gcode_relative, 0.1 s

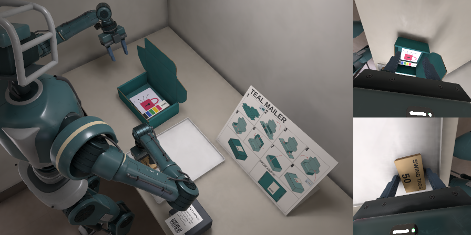R 279 -166 18, 0 -1 -100, -99 16 0, 72. L 511 239 195, -4 -31 -95, 99 -14 0, 58. Base. Camera -103 -720 1234, 42 41 -81, 69 -73 -2

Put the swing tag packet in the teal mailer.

T1 G91 G1 X-0.1 Y0.2 Z-0.3 A0.0 B0.0 C0.0 S68.7
